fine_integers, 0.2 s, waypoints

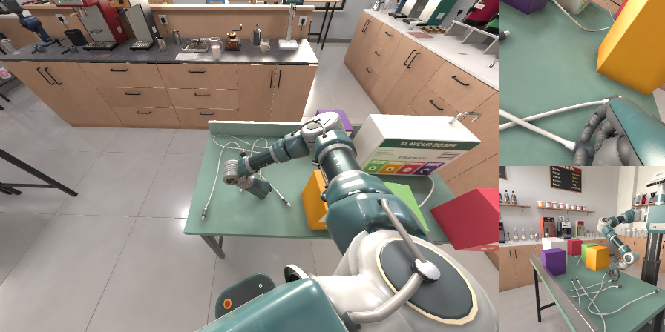R 444 -226 6, 15 -8 -99, -55 -84 -1, 1, tips 17 35 104, 18 59 106, 7 45 64, -10 42 57, -22 41 52. Base. Camera 121 -33 687, 56 -24 -80, -40 -92 0
44421,-22598,649,29658,-8817,2559,135,1726,3542,10419,1839,5895,10647,667,4459,6429,-987,4196,5709,-2157,4103,5214,0,0,0

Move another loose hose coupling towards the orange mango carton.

44040,-23110,680,29634,-8828,2522,0,1727,3540,10468,1839,5898,10648,668,4409,6466,-994,4210,5672,-2120,4108,5223,-3,0,4
